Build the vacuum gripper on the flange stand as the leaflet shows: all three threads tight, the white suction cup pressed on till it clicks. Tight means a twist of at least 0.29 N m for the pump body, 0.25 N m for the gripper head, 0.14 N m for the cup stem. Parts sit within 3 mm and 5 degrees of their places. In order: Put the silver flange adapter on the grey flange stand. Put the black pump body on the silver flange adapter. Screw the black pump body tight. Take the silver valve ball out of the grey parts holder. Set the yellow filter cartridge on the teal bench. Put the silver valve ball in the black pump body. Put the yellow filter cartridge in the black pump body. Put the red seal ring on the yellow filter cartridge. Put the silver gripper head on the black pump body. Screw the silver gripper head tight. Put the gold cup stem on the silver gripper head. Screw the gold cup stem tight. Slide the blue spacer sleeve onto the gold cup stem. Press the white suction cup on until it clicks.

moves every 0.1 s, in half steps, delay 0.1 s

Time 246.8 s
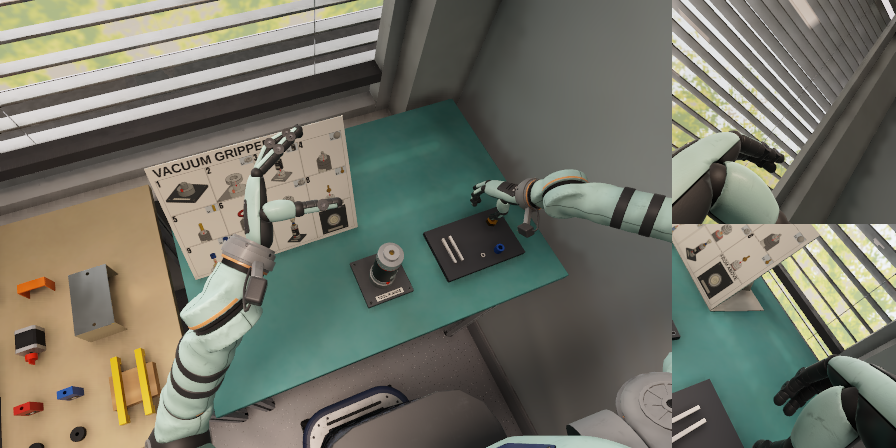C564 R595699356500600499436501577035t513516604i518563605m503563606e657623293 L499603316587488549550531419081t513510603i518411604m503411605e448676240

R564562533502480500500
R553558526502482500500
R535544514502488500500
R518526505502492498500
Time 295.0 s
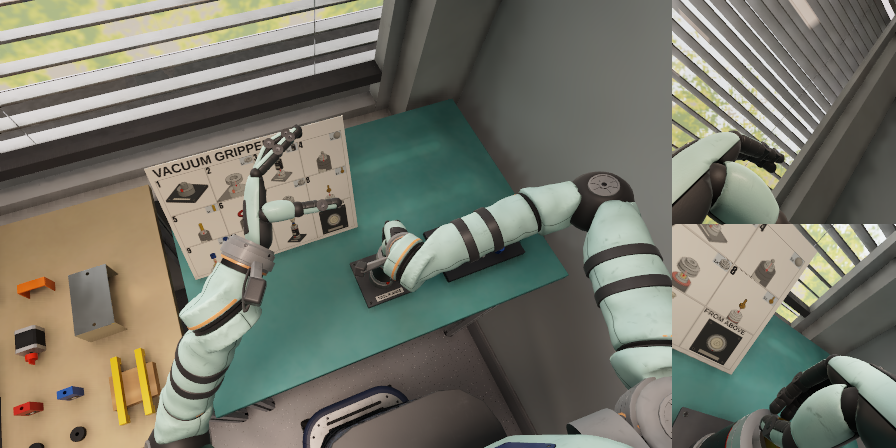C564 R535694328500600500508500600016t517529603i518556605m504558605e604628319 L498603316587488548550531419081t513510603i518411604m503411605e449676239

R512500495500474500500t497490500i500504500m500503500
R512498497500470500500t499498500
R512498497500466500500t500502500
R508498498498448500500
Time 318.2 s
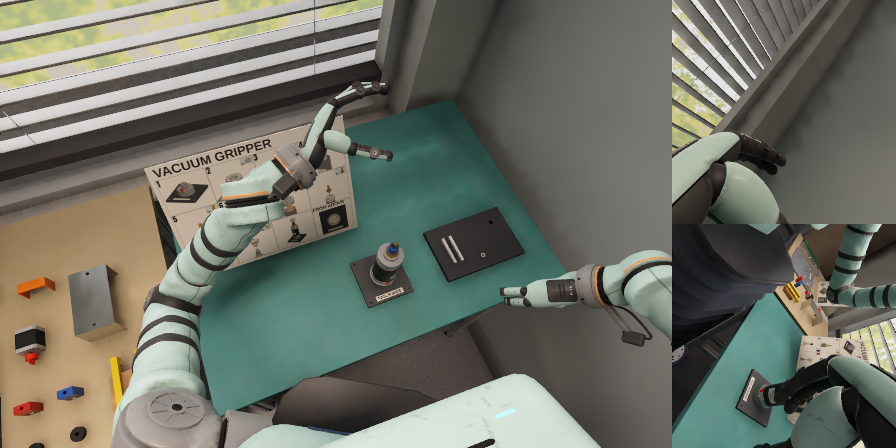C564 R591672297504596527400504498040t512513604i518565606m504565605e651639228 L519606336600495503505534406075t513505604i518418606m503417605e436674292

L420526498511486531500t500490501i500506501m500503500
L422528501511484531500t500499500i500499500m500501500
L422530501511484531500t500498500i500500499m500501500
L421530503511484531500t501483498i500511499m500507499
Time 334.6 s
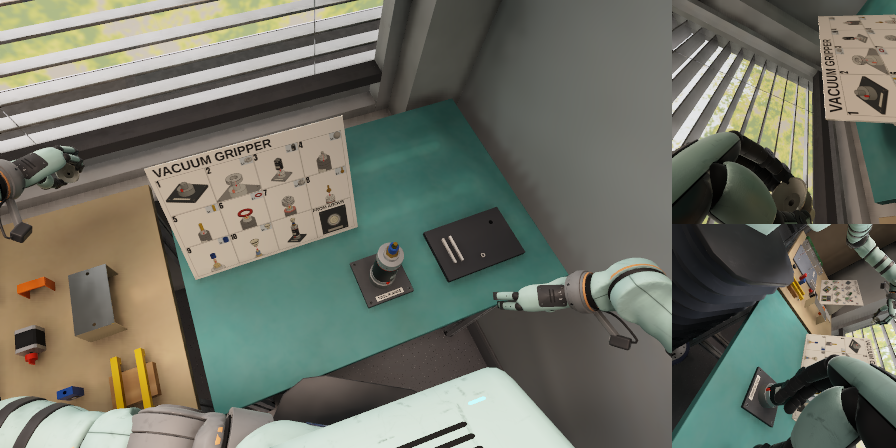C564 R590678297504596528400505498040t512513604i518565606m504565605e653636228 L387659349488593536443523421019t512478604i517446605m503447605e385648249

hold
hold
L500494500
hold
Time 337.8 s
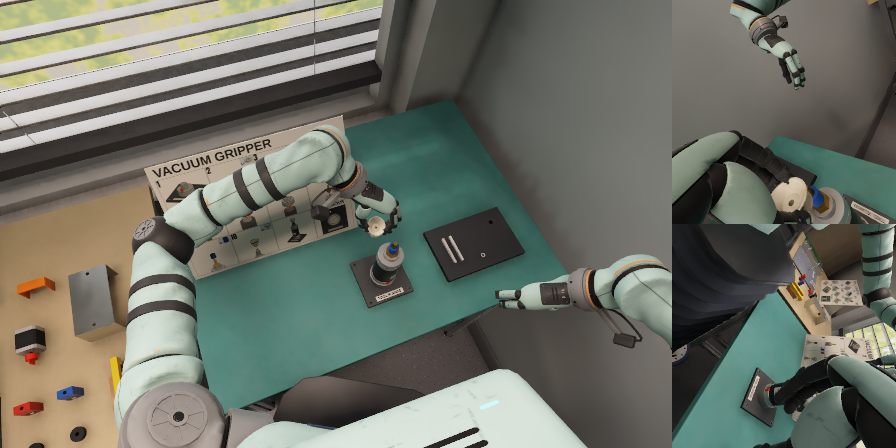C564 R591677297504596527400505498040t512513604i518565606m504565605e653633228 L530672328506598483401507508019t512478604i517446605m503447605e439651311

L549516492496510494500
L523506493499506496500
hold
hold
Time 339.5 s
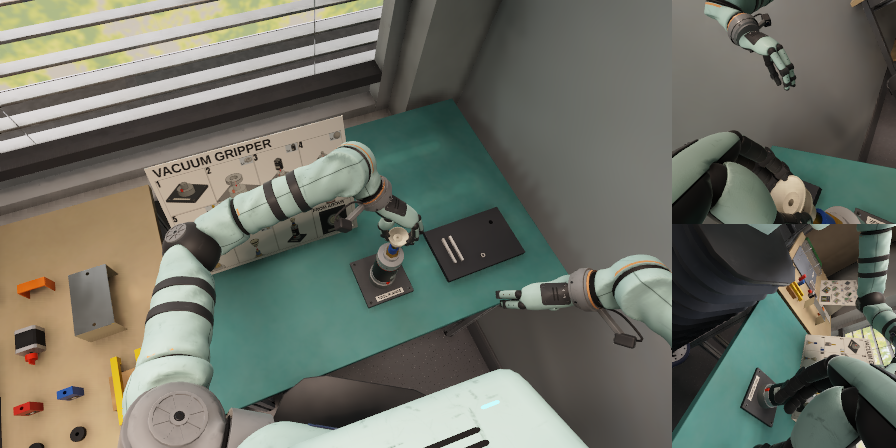C564 R591677297504596527400505498040t512513604i518565606m504565605e653633228 L538679327508599489402509516022t512480604i517444605m503446605e448657311

L496518499
L496520499
L496522499
hold
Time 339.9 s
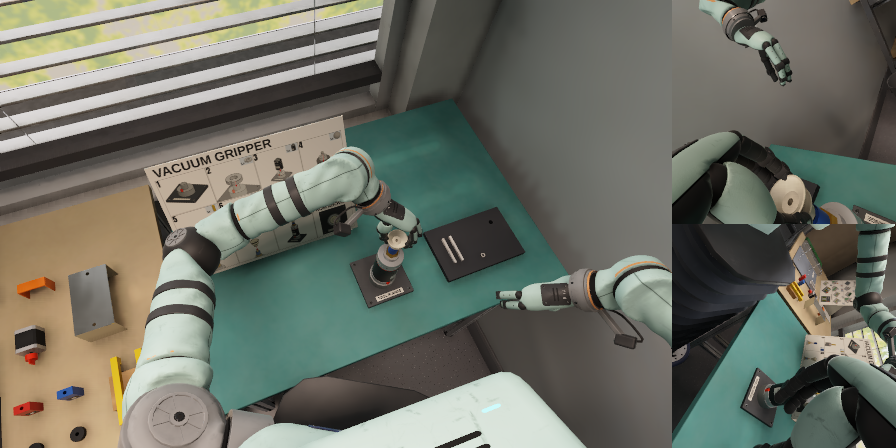C564 R591677297504596527400505498040t512513604i518565606m504565605e653633228 L538681327508599490402510516023t512480604i517444605m503445605e448658310

hold
L496504499
L496494499
hold
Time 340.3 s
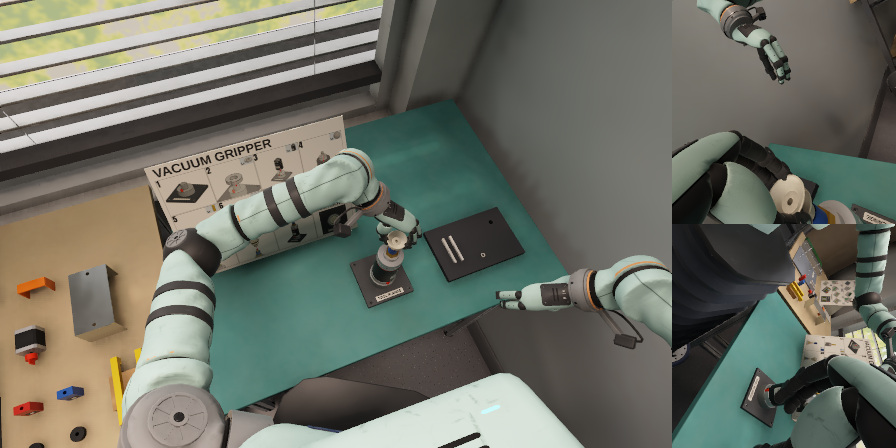C564 R591677297504596527400505498040t512513604i518565606m504565605e653634228 L538682327508599490402509516023t512480604i517444605m503445605e448659310

hold
hold
Lt501490498i500508498m501505498
Lt500497500i500503500m500502500
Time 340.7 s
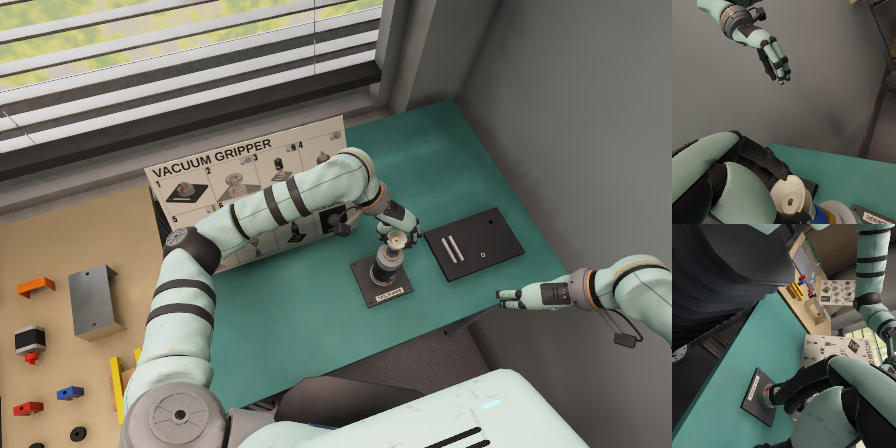C564 R591677297504596527400505498040t512513604i518565606m504565605e653633228 L538682327508599489402509516023t512480604i518444605m503445606e448659310

Lt500501500i500499500m500499500
Lt500501500i500499500
Lt500502500i500499500m500498500
Lt500502500i500499500m500497500
Lt500506500i500494500m500492500
Lt501511500i499487499m500484499
Lt501511500i500486499
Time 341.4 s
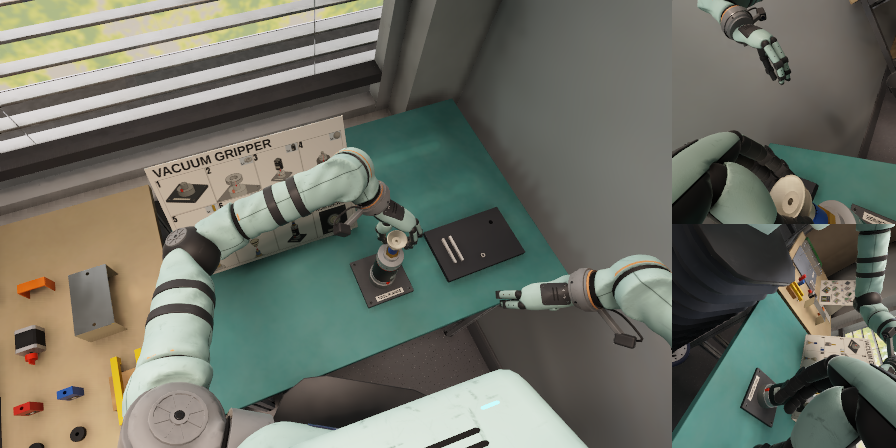C564 R591677297504596527400505498040t512513604i518565606m504565605e653633228 L538682327508599489402509516030t512483604i518440606m503441606e448658310

Lt501506500i500492499
Lt500503500i500498500m501498500
hold
hold
hold
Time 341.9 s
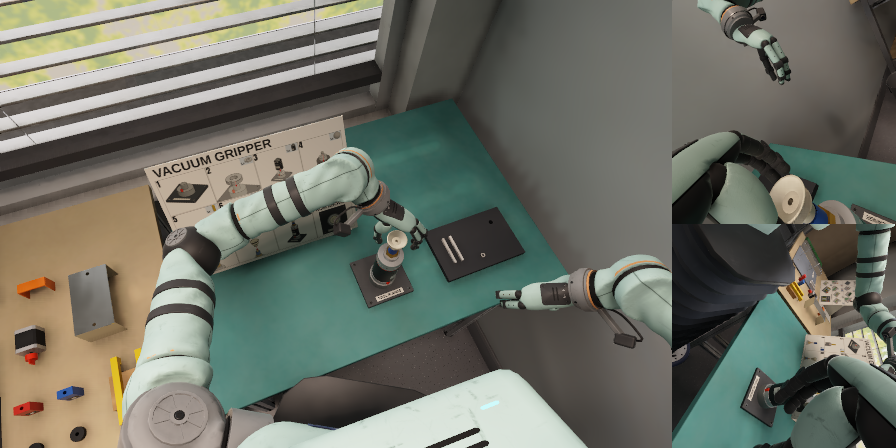C564 R591677297504596527400505498040t512513604i518565606m504565605e653633228 L538682327508599489402509516054t512494604i517427605m504427605e448658310

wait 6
L498494499
L498476499e505494504
L494456500503500499500
L472452507513500498500
L450456517523498495500
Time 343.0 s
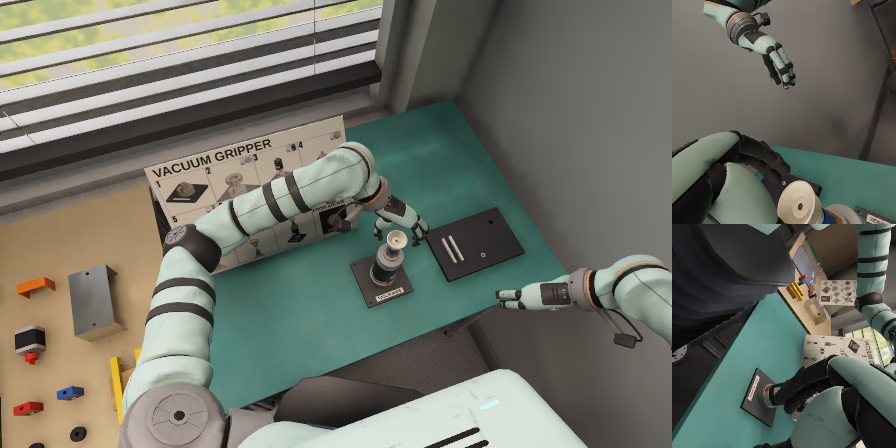C564 R591677297504596527400505498040t512513604i518565606m504565605e653633228 L538677327508599490402509516054t512494604i517427605m504427605e448656311

L440468522528498493500
L435482524532500492500
L435488524532500492500
L437490523530498493500
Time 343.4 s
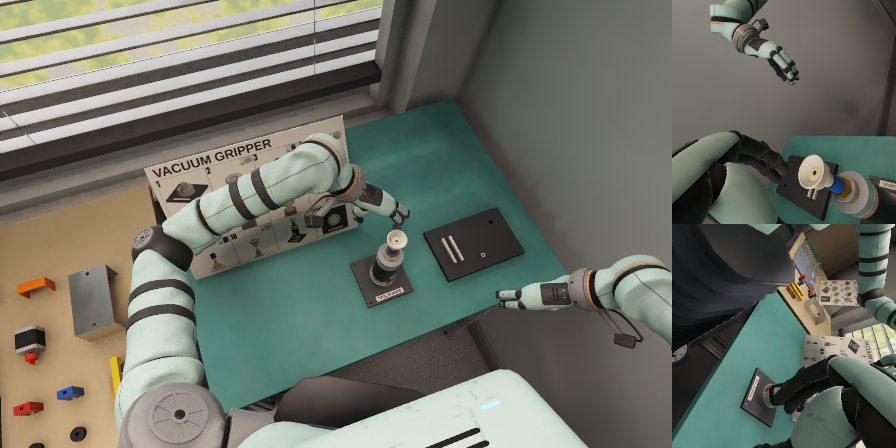C564 R591677297504596527400505498040t512513604i518565606m504565605e653633228 L526670333513598511402511517054t512494604i517427605m504427605e435655308

L447492520527498495500
L459492515520500496500e470518475
L476494509511500498500
hold
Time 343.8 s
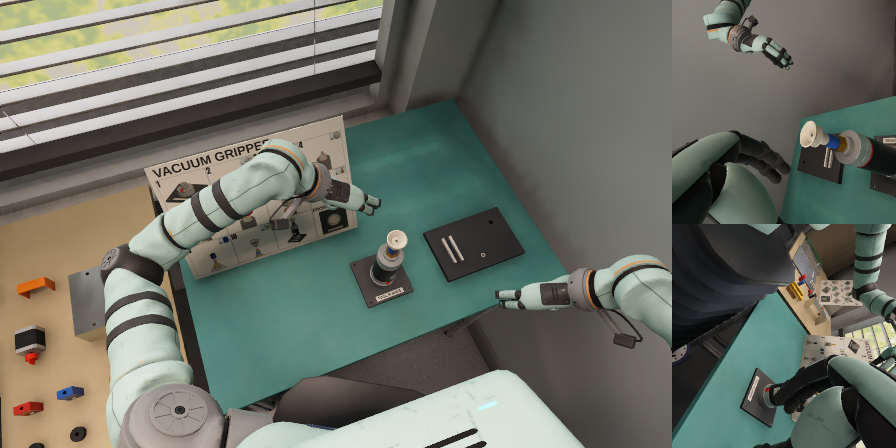C564 R590677297504596527400505498040t512513604i518565606m504565605e653633228 L514669339518593531403513519054t512494604i517427605m504427605e425659302

hold
hold
hold
hold
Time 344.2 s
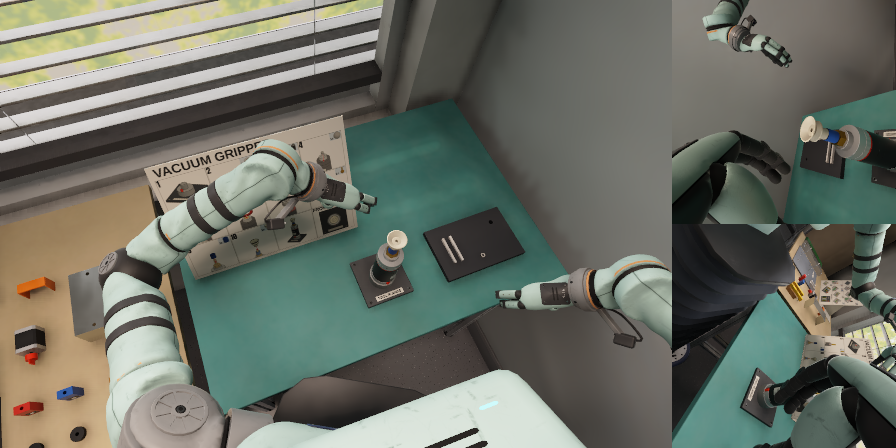C564 R591677297504596527400505498040t512513604i518565606m504565605e653633228 L514668340518593533403513519054t512494604i517427605m504427605e425659301

hold
hold
hold
hold
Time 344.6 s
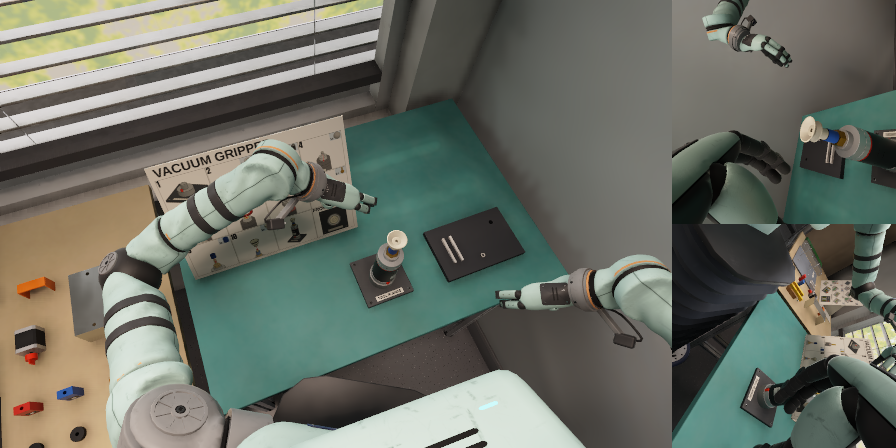C564 R590677297504596527400505498040t512513604i518565606m504565605e653633228 L514668339518593533403513519054t512494604i517427605m504427605e425659301

hold
hold
hold
hold
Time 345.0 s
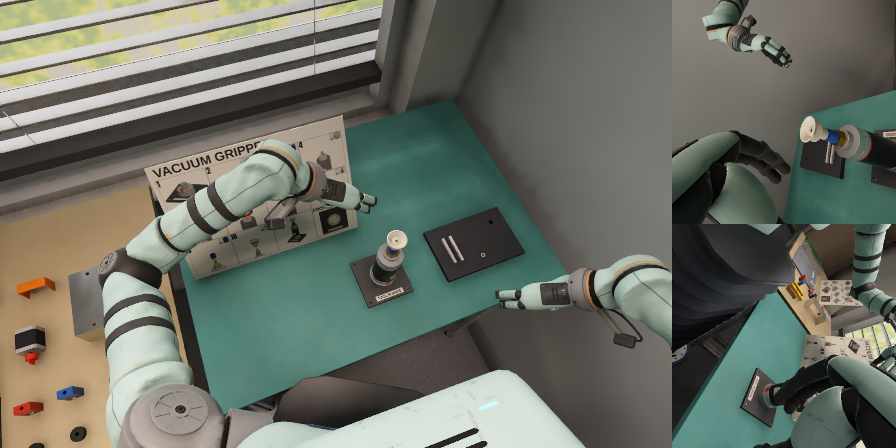C564 R591677297504596527400505498040t512513604i518565606m504565605e653633228 L514668339518593533403513519054t512494604i517427605m504427605e425659301

done
